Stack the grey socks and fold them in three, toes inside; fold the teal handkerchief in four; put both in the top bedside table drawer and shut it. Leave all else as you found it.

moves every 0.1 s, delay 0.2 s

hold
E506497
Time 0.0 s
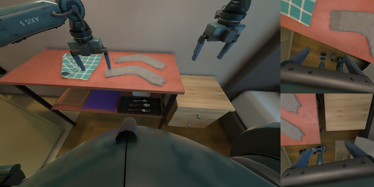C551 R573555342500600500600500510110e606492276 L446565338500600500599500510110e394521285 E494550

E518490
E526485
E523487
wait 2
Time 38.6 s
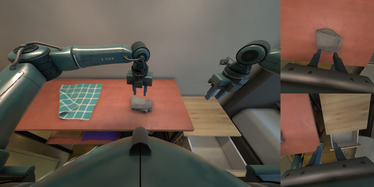C547 R583585318499600501600501507040e628535256 L497589328499600502599501487040e423533305 E500547

R487500500503485501500 L453498493502482501500
R487500500502486501500 L453498493502482501500
R487500501502486501500 L453498493502481501500
R487500501503486501500 L453498493502481501500
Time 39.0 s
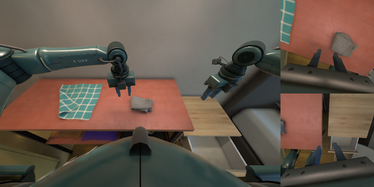C547 R578585318497600504596501527040e628535258 L477588325498600505599501513040e405532299 E500547

R487500500503485501500 L453498493502482501500e466496472
R487500500502485501500 L453497493502482501500
R487501501502486502500 L453497493502482501500
R488501501502486502500 L454498493502482501500
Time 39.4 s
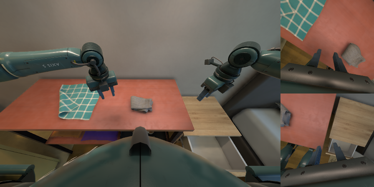C547 R572585318495600507587501549040e627535260 L455587322495600508590501543040e389532287 E500547

R489500500502487501500 L457498493502483502500
R491500500502490501500e498497503 L467498495502487501500
R494500500502493500500 L478499497501491501500
R497500500501497500500 L489500499
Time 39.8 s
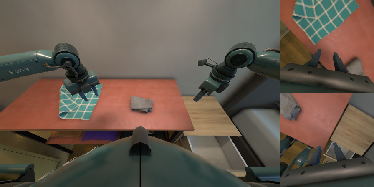C547 R567585318491599508576501565040e626536262 L438586319492599510578500562040e377532274 E500547

hold
L500500500500500500500
hold
hold
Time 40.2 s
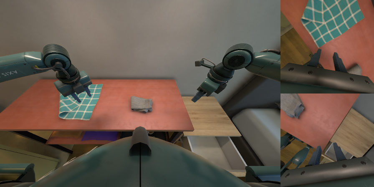C547 R565586318490599510571500571040e626535262 L430586318490599510571500571040e374533269 E500547

L500500500 B499501500
B499504500
B500508500
B501512500
B500515500
B500518500
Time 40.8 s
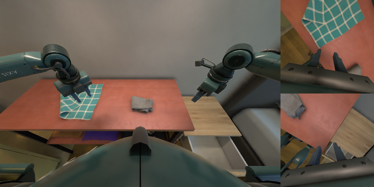C547 R565586318490599510571500571040e626535262 L430586318490599510571500571040e374533269 E500547

B500521500
B500523500
B500526500
B500529500
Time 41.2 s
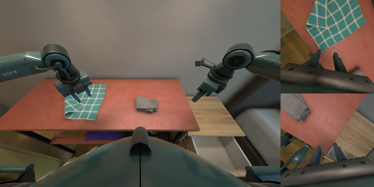C547 R565586318490599510571500571040e626535262 L430586318490599510571500571040e374533269 E500547

B500531500
B500532500
B500535500
B500536500
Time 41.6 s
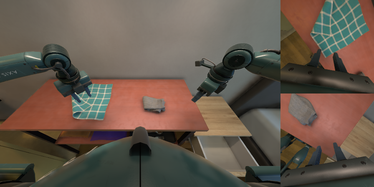C547 R565586318490599510571500571040e626535262 L430586318490599510571500571040e374533269 E500547

B500538500
B500539500
B500539500
B500540500
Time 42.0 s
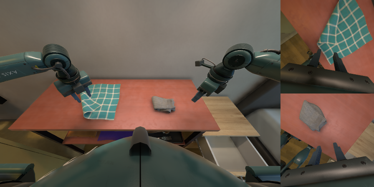C547 R565586318490599510571500571040e624535262 L430586318490599510571500571040e372533269 E500547

B500540500
B500540500
B500540500
B500540500
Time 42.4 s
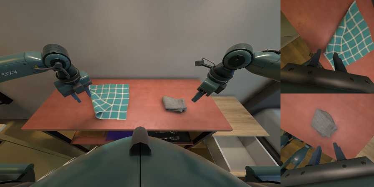C547 R565586318490599510571500571040e626535262 L430586318490599510571500571040e374533269 E500547

B500538500
B500537500
R501500500 B500536500
B500534500
